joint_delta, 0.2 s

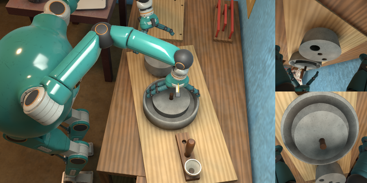R joints 150 -22 130 85 75 88 -24, 546 -100 911, -7 2 -100, -100 7 7, 126, tips 0 -102 126, 12 101 129, -12 101 129. L joints 102 88 -68 118 -77 59 83, 503 183 920, 23 -43 -88, 87 49 -1, 126, tips 0 102 126, 12 -102 129, -12 -102 129. Torso joints 383. Base. Camera 361 -799 1960, 3 57 -82, 100 -7 -1

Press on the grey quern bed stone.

R503501501498501504497500t500506505i500493504m500493504 L500500500500501501500500t500495505i500507504m500507504 B500500500
